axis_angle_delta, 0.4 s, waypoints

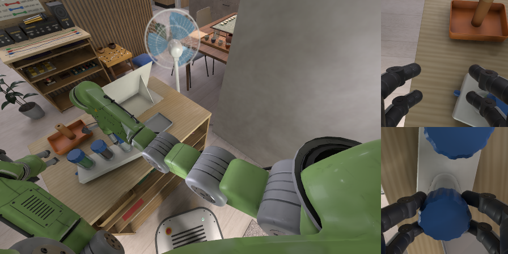R 532 201 146, -1 0 -100, 92 39 -1, 38, tips 19 -27 145, 18 27 145, -18 28 145, -18 -28 146. L 447 470 192, 52 35 -78, 56 -83 1, 55, tips 18 35 147, 18 -36 146, -18 -35 147, -18 36 147. Base. Camera 103 -19 713, 57 -16 -81, -28 -96 0

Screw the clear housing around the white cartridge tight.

right position: 0.1 0.1 0.1; rotation: -0.01 0.01 -1.00 5.7; gripper: 2.2; thumb: 0.0 3.3 -1.5; index: 0.1 -4.7 -2.6; middle: 0.1 -4.7 -2.6; ring: 0.1 4.8 -2.6
left position: 0.1 0.1 -0.1; rotation: 0.94 0.29 -0.17 0.7; gripper: 5.5; thumb: 0.0 0.0 0.0; index: 0.0 0.0 0.0; middle: 0.0 0.1 -0.1; ring: 0.0 0.0 0.0
base: 0.0 0.0 -0.1
